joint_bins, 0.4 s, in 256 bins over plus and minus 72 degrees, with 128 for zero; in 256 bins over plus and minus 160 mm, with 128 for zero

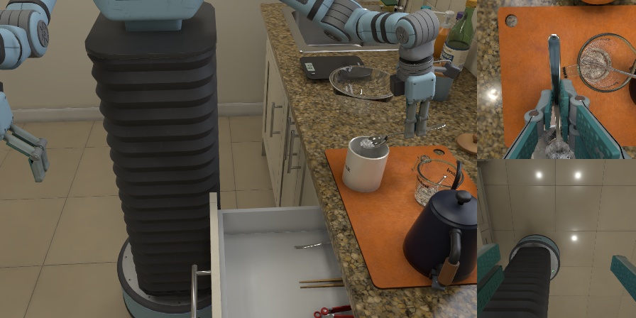R joints 70 0 45 0 -115 0, 553 -212 358, 0 0 -100, 0 -100 0, 120. L joints 28 57 74 39 -105 -108, 362 585 296, 1 22 -98, 100 -1 0, 9. Torso joints 487. Camera 1135 143 829, -79 6 -61, 7 100 1

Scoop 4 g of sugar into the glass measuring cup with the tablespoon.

128 128 128 128 128 128 255 129 128 125 129 129 129 0 128
